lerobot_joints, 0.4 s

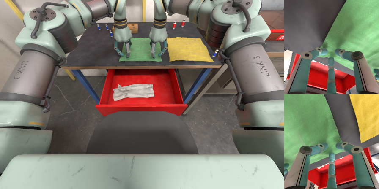R joints 107 6 -113 48 -97 104 -25, 646 -90 830, 0 0 -100, -87 -50 0, 26, tips 0 -20 147, 18 11 146, -18 11 146. L joints 102 10 -101 49 -111 111 -28, 647 92 830, 0 0 -100, 87 -50 0, 23, tips 0 19 146, 18 -11 146, -15 -10 147. Torso joints 161. Base. Head 0 55. Camera 107 -9 1185, 56 0 -83, 0 -100 -1
{"right_j1.pos": 106.6, "right_j2.pos": 6.4, "right_j3.pos": -113.0, "right_j4.pos": 48.0, "right_j5.pos": -96.9, "right_j6.pos": 103.5, "right_j7.pos": -25.0, "right_grip.pos": 18, "right_thumb_x.pos": 0.0, "right_thumb_y.pos": -20.0, "right_thumb_z.pos": 146.7, "right_index_x.pos": 18.2, "right_index_y.pos": 11.2, "right_index_z.pos": 146.4, "right_middle_x.pos": -18.0, "right_middle_y.pos": 11.0, "right_middle_z.pos": 146.5, "left_j1.pos": 102.2, "left_j2.pos": 9.6, "left_j3.pos": -100.5, "left_j4.pos": 48.7, "left_j5.pos": -111.4, "left_j6.pos": 110.8, "left_j7.pos": -27.7, "left_grip.pos": 16, "left_thumb_x.pos": 0.0, "left_thumb_y.pos": 18.9, "left_thumb_z.pos": 146.1, "left_index_x.pos": 17.7, "left_index_y.pos": -10.9, "left_index_z.pos": 146.2, "left_middle_x.pos": -15.3, "left_middle_y.pos": -10.1, "left_middle_z.pos": 147.1, "t1.pos": 160.6, "forward.pos": 0.0, "left.pos": 0.0, "turn_left.pos": 0.0, "pan.pos": -0.1, "tilt.pos": 55.1}

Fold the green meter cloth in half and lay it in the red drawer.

{"right_j1.pos": 106.4, "right_j2.pos": 5.7, "right_j3.pos": -113.1, "right_j4.pos": 46.6, "right_j5.pos": -96.9, "right_j6.pos": 103.8, "right_j7.pos": -25.7, "right_grip.pos": 34, "right_thumb_x.pos": 0.0, "right_thumb_y.pos": -32.0, "right_thumb_z.pos": 146.7, "right_index_x.pos": 28.0, "right_index_y.pos": 15.8, "right_index_z.pos": 146.5, "right_middle_x.pos": -28.1, "right_middle_y.pos": 15.8, "right_middle_z.pos": 146.5, "left_j1.pos": 102.0, "left_j2.pos": 8.7, "left_j3.pos": -100.8, "left_j4.pos": 46.6, "left_j5.pos": -111.3, "left_j6.pos": 110.9, "left_j7.pos": -29.0, "left_grip.pos": 34, "left_thumb_x.pos": 0.0, "left_thumb_y.pos": 32.0, "left_thumb_z.pos": 146.4, "left_index_x.pos": 28.2, "left_index_y.pos": -15.5, "left_index_z.pos": 146.4, "left_middle_x.pos": -28.3, "left_middle_y.pos": -17.4, "left_middle_z.pos": 146.9, "t1.pos": 160.6, "forward.pos": -0.1, "left.pos": 0.0, "turn_left.pos": 0.0, "pan.pos": -0.1, "tilt.pos": 55.0}
